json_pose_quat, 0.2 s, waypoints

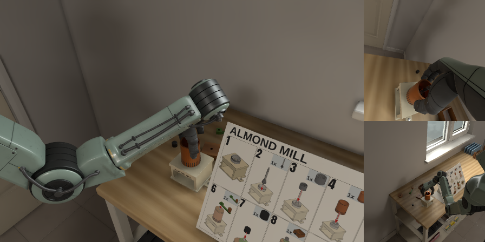R 572 -265 139, 0 -1 -100, 72 70 0, 59, tips 20 17 149, 31 95 150, 8 95 150, -13 48 80. Camera 24 -589 727, 66 42 -62, 49 -87 -6
{"arm": {"position": [0.572, -0.265, 0.139], "rotation": [0.003, 0.389, 0.921, -0.002], "gripper": 0.059, "thumb": [0.020, 0.017, 0.149], "index": [0.031, 0.095, 0.150], "middle": [0.008, 0.095, 0.150], "ring": [-0.013, 0.048, 0.080]}}

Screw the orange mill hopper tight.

{"arm": {"position": [0.572, -0.264, 0.139], "rotation": [-0.001, 0.256, 0.967, -0.001], "gripper": 0.049, "thumb": [0.020, 0.022, 0.149], "index": [0.031, 0.090, 0.150], "middle": [0.008, 0.090, 0.150], "ring": [-0.013, 0.049, 0.080]}}
